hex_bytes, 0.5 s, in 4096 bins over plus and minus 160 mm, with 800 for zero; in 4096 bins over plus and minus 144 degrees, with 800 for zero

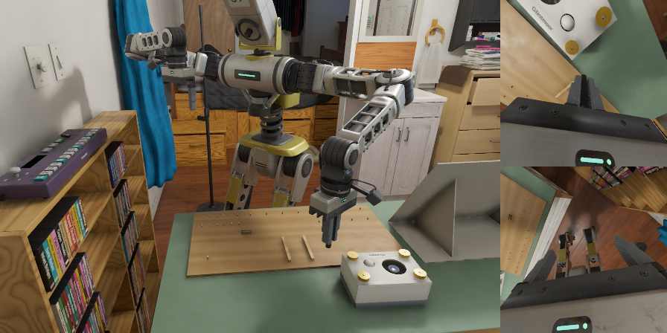R -235 242 1084, 0 100 0, -78 0 63, 110. L 183 451 625, -1 100 0, -77 -1 -64, 11. Base. Camera 569, 0 40 92, 100 0 0

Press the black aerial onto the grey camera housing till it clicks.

800800800800800800000D773C77248037FD622FF7800800800
